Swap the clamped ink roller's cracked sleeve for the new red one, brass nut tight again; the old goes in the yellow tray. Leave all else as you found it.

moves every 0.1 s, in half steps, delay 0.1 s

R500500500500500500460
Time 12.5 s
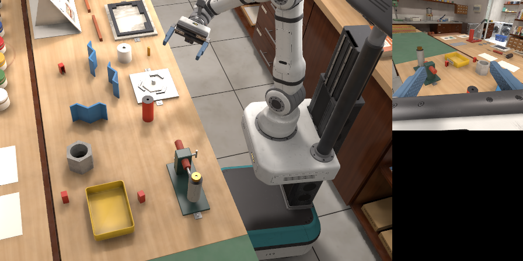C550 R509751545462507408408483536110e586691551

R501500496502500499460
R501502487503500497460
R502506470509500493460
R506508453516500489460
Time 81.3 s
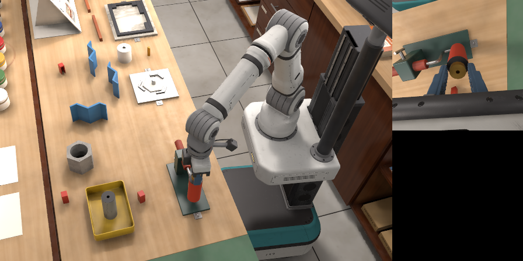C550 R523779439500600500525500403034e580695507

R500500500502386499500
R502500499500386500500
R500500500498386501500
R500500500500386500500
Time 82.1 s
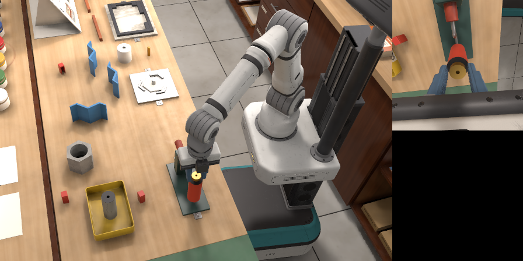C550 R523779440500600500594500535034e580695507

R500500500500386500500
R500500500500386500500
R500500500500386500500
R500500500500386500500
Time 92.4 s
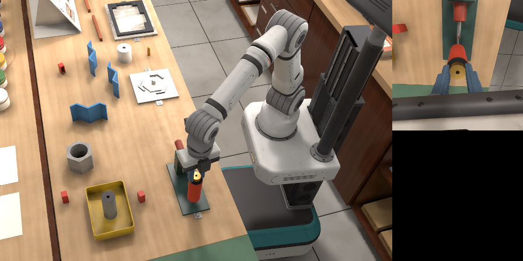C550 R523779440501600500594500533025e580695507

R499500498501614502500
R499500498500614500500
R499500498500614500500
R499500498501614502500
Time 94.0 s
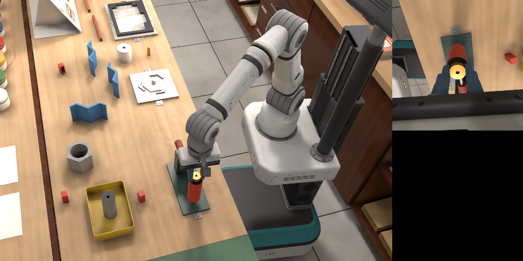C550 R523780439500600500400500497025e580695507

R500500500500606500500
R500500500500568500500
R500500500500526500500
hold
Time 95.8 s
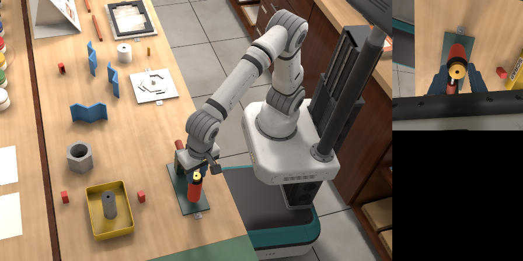C550 R523780439500600500422500437034e580695507

R500500500500386500500
R500500500500386500500
R500500500500386500500
R500500500500386500500
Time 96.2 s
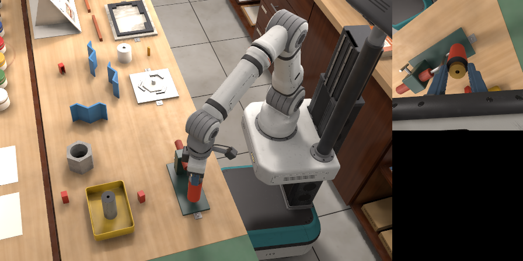C550 R523780439500600500494500400034e580695507

R500500500500386500500
R500500500500386500500
R500498500500386500500
R500498500501386502500
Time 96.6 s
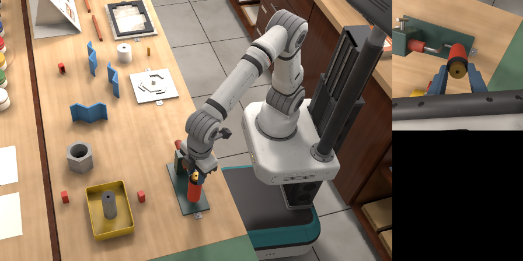C550 R523780439500600500577499437034e580695507

R500500500501386502500
R502500499500386500500
R500500500502386499500
R501500502500386500500
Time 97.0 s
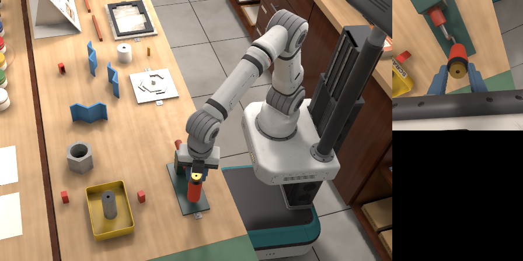C550 R523780439500600500600500504034e580695507

R500500500500386500500
R500498500500386500500
R500500500500386500500
R500500500500386500500
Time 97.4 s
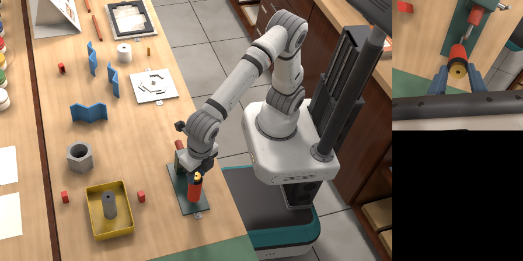C550 R523780439500600500564500577034e580695507

R500500500500386500500
R500500500500386500500
R500500500500386500500
R500498500500394500500
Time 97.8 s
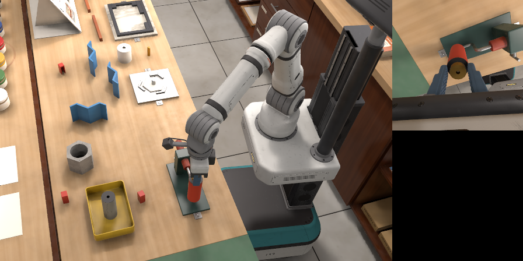C550 R523780439500600500486500599034e580695507

R500498500500432500500
R500500500500474500500
hold
R500500500500500500466
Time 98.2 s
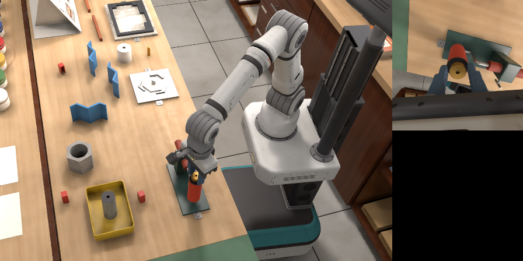C550 R523780439500600500439500579034e580695507

hold
hold
hold
hold
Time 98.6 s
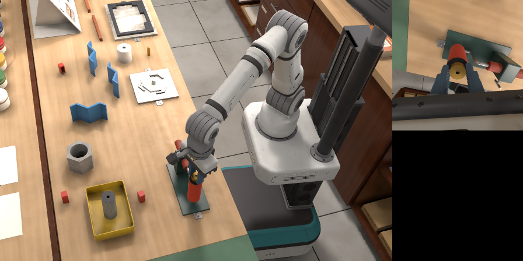C550 R523780439500600500439500579027e580695507

hold
R500500500500508500500
R500500500500548500500
R500500500500590500500
R502500499500610500500
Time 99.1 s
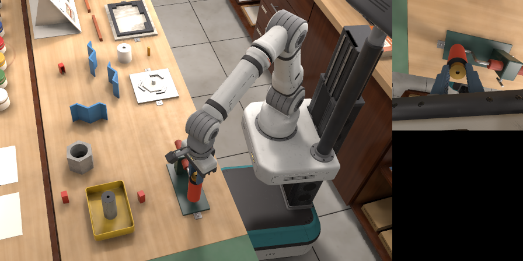C550 R522780439500600500459500591027e580695507

R502500499500612500500
R502500499500614500500
R502500499500614500500
R502500499500614500500
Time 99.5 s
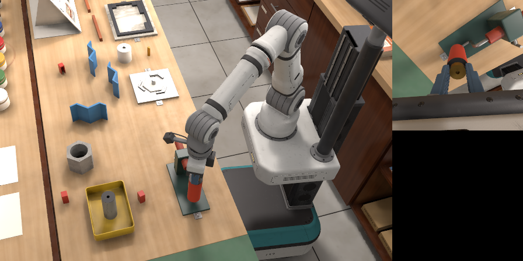C550 R522780440500600500529500596027e580695507

R502500499500614500500
R501500498500614500500
R501500498500614500500
R499500498501614502500
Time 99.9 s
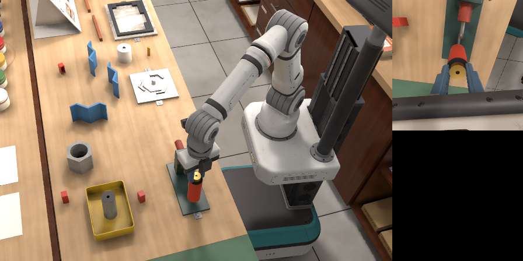C550 R523780440500600500594500533027e580695507

R499500498501614502500
R499500498500614500500
R499500498498614501500
R499500498500614500500
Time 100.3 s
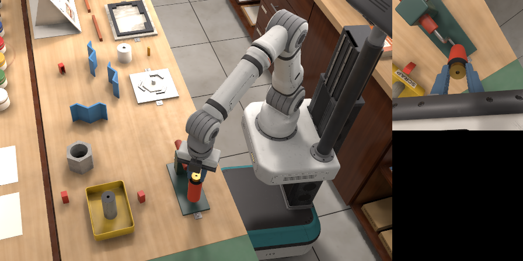C550 R523780440500600500592500462027e580695507

R499500498500614500500
R499500498501616502500
R498500499501616502500
R498500499500614500500
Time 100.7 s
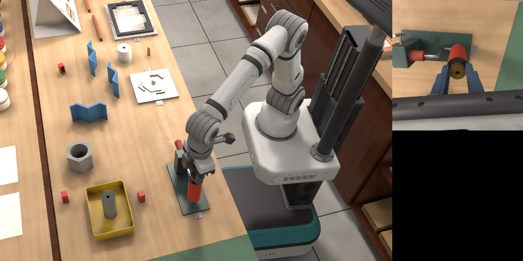C550 R523780439500600500523500403027e580695507

R498500499500614500500
R498500501501614502500
R498500501501614502500
R498500501500614500500
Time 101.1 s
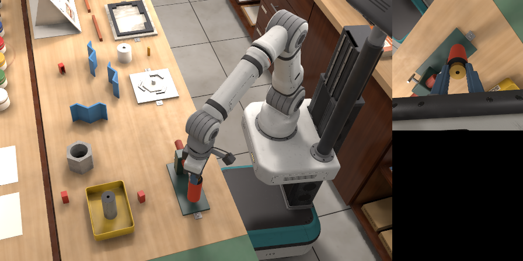C550 R523780439500600500443500417027e580695507

R498500501500614500500
R498500501501614502500
R498500501501614502500
R500500500500614500500
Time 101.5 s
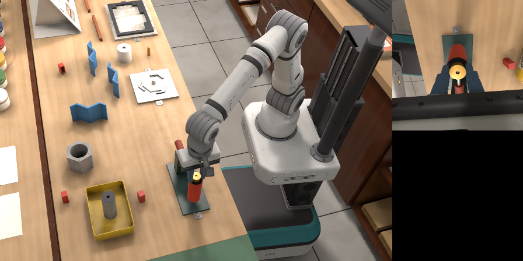C550 R523780439500600500403500476027e580695507

R500500500500606500500
R500500500500568500500
R500500500500526500500
hold
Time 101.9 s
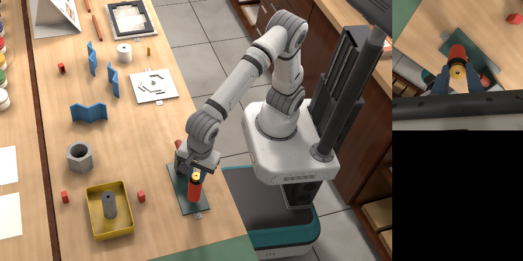C550 R523780439500600500411500546027e580695507

hold
R500500500500500500510
R500500500500500500507
hold
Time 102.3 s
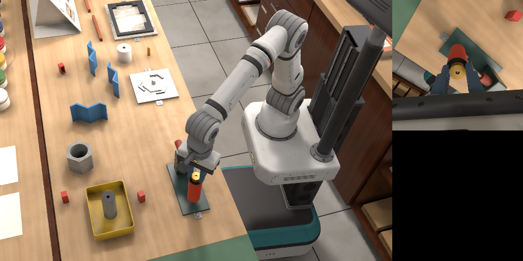C550 R523780439500600500411500546031e580695507

hold
R501500502500492500500
R501500502500456500500
R500498500500418500500
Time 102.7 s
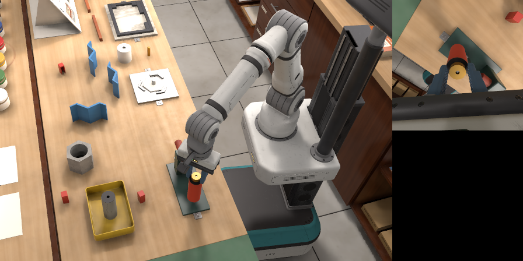C550 R523780439500600500409500541034e580695507

R500498500500398500500
R500500500500394500500
R500500500500394500500
R500500500500392500500
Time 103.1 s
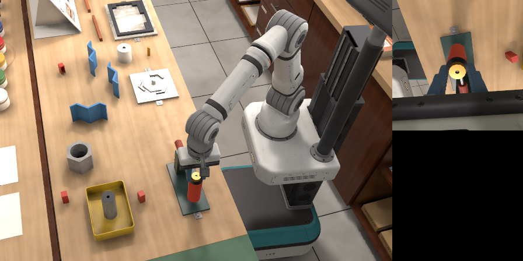C550 R523780439500600500405500469034e580695507

R500500500500392500500
R500500500500394500500
R500500500500394500500
R500500500500394500500
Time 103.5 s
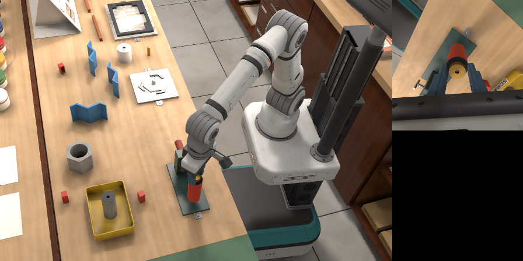C550 R523780439500600500463500407034e580695507

R500498500500392500500
R500498500500400500500
R500500500500436500500
hold
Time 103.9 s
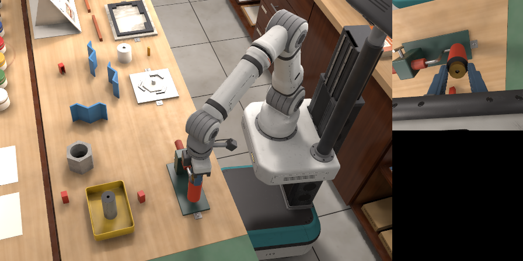C550 R522780439500600500528500404034e580695507

hold
R502500499500500500466
hold
hold
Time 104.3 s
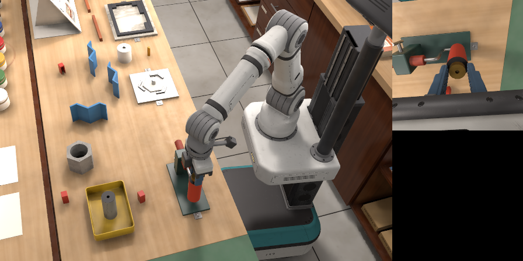C550 R523780439500600500530500404028e580695507

R500498500
R500498500500508500500
R500498500500542500500
R500498500500580500500
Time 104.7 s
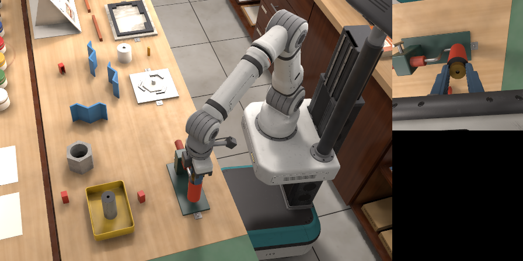C550 R523780439500600500524500403027e580695507

R500498500500600500500
R500498500500604500500
R500498500500604500500
R500498500500604500500
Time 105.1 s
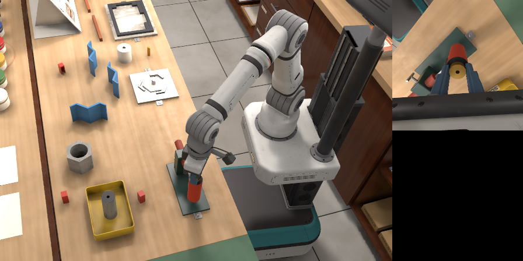C550 R523780439500600500455500411027e580695507

R500498500500604500500
R500498500500602500500
R500498500500592500500
R499498498500582500500
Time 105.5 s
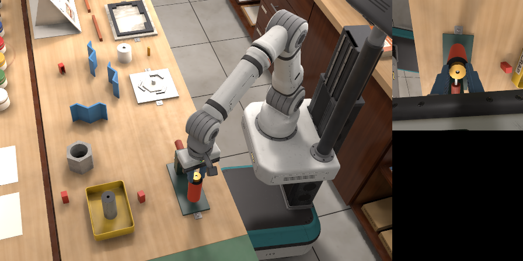C550 R523780440500600500406500465027e580695507

R499498498500578500500
R500500500500576500500
R500500500500576500500
R500500500500570500500
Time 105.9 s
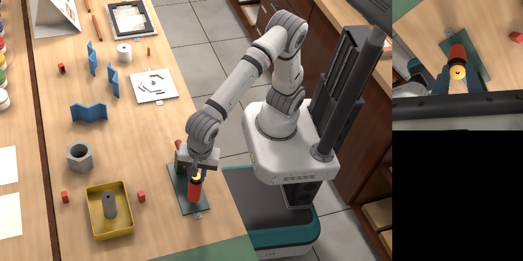C550 R523780439500600500402500520026e580695507

R500500500500546500500
R501500502500520500500
hold
hold
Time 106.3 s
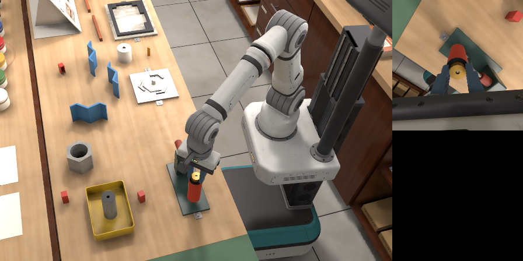C550 R523780439500600500411500546027e580695507

R500500500500502500511
hold
hold
hold
hold
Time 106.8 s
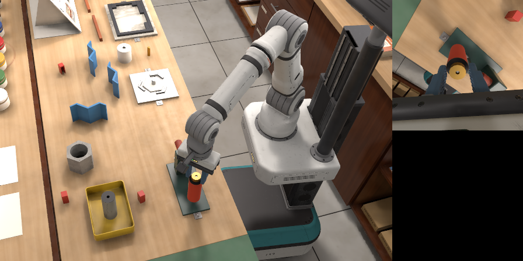C550 R523780439500600500411500546038e580695507

hold
R501490502500500500532
R501476502
R502454501499500502500
R505440505495498505500
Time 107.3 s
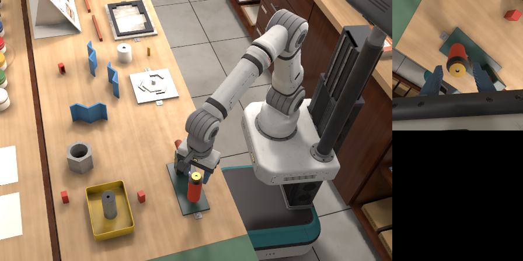C550 R523778440500600500411500546055e580695508

R514442515487496512500
R520452526478494518500
R526462532475494523500
R527470532473494524500
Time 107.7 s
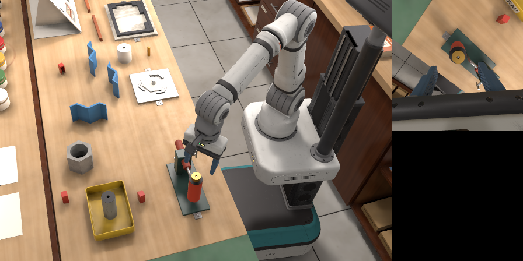C550 R525767442492599491410497544070e588691517

R527472530473492524500
R525472530474492526500
R525470530474494526500
R527470530476494525500
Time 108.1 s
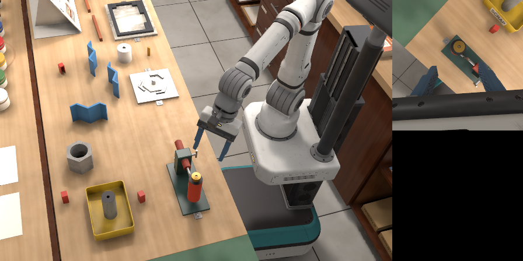C550 R531761449476593471409489541070e603688535

R525470530477494523500
R524474527479494522500
R516482520484496517500
R510488512490498509500
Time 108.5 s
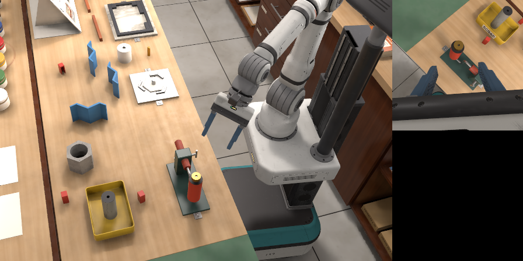C550 R536755455462580455410480540070e617690551

R504494505497500503500
hold
hold
R500500500500500500500
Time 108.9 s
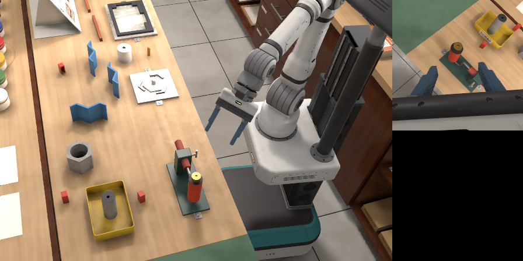C550 R537753457459577451411478540070e620691555

hold
R500500500
hold
hold
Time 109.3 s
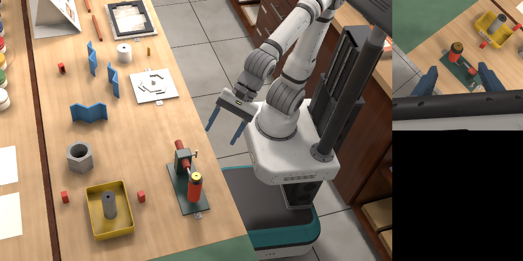C550 R537753457459577451411477540070e620691555

hold
hold
hold
hold
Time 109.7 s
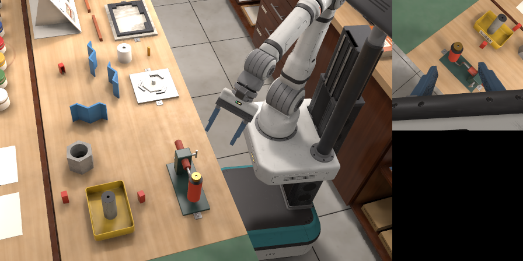C550 R537753457459577451411477540070e620691555

done
